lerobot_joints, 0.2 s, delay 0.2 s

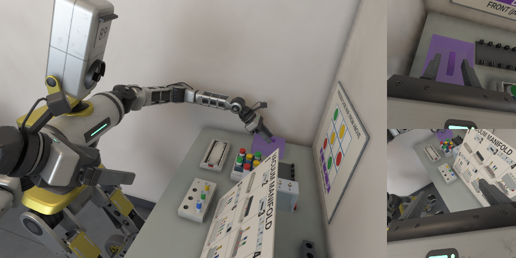R joints 73 71 -15 114 -54 92 -12, 334 -234 366, 35 72 -60, 92 -38 7, 110. L joints 61 67 -61 73 -105 38 4, 622 486 65, 78 -1 -63, -2 -100 0, 44. Torso joints 309. Base. Camera 592 -522 658, -27 82 -51, 94 33 3
{"right_j1.pos": 72.9, "right_j2.pos": 71.3, "right_j3.pos": -15.2, "right_j4.pos": 114.2, "right_j5.pos": -54.1, "right_j6.pos": 91.7, "right_j7.pos": -11.8, "right_grip.pos": 100, "left_j1.pos": 60.8, "left_j2.pos": 66.7, "left_j3.pos": -60.6, "left_j4.pos": 73.2, "left_j5.pos": -104.6, "left_j6.pos": 37.8, "left_j7.pos": 4.4, "left_grip.pos": 40, "t1.pos": 309.1, "forward.pos": 0.0, "left.pos": 0.0, "turn_left.pos": 0.0}

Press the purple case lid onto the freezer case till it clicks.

{"right_j1.pos": 72.9, "right_j2.pos": 71.3, "right_j3.pos": -15.2, "right_j4.pos": 114.2, "right_j5.pos": -54.1, "right_j6.pos": 91.7, "right_j7.pos": -11.8, "right_grip.pos": 100, "left_j1.pos": 60.7, "left_j2.pos": 66.9, "left_j3.pos": -60.6, "left_j4.pos": 73.5, "left_j5.pos": -104.7, "left_j6.pos": 37.7, "left_j7.pos": 4.5, "left_grip.pos": 0, "t1.pos": 309.1, "forward.pos": -0.1, "left.pos": 0.0, "turn_left.pos": 0.0}
